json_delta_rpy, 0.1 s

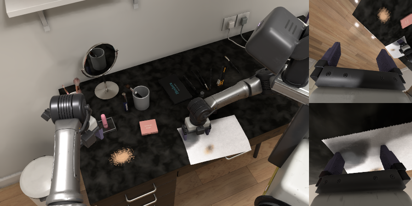R 422 -174 753, 0 0 -100, -62 -79 0, 93. L 560 269 1113, 0 0 -100, 0 -100 0, 94. Base. Camera 143 463 1809, 39 -49 -78, -80 -60 -2

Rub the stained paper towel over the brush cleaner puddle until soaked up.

{"right": {"position": {"x": 1.9, "y": 2.5, "z": 0.0}, "grip": 1.00}}
